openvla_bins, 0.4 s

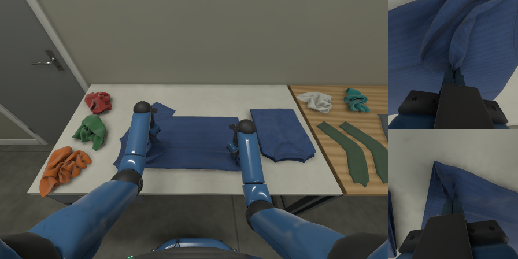R 200 133 869, -4 61 79, -89 34 -31, 6. L -220 50 914, 0 60 80, -89 -36 27, 7. Base. Head 0 52. Camera 1624, 0 -62 -79

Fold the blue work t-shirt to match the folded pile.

129 132 108 137 102 110 16 131 133 85 143 147 156 20 128 128 128 128 128
